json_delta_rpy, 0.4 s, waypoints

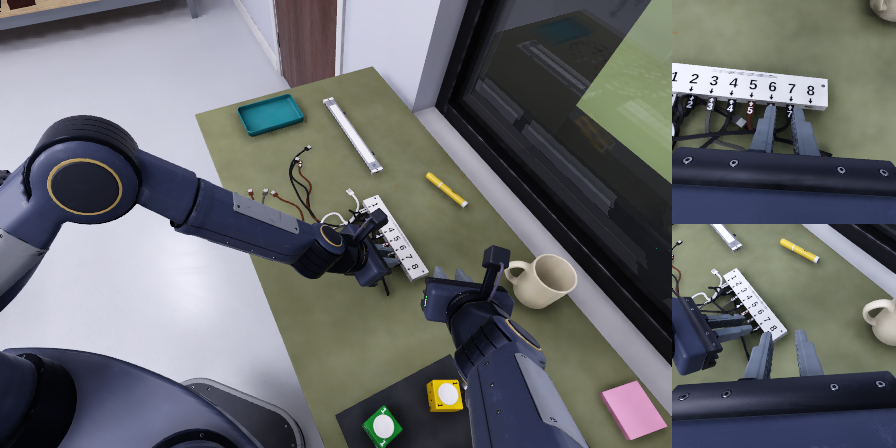R 469 -400 156, 72 16 -67, 21 -98 0, 24. L 530 -297 41, 52 -50 -70, -69 -72 0, 17. Camera 164 -292 702, 52 16 -84, 33 -94 3

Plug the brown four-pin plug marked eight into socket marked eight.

{"right": {"position": {"x": 0.1, "y": 0.0, "z": -0.1}}, "left": {"position": {"x": 67.1, "y": 127.7, "z": 16.0}, "rotation": {"roll": -0.7, "pitch": -1.9, "yaw": 26.9}}}
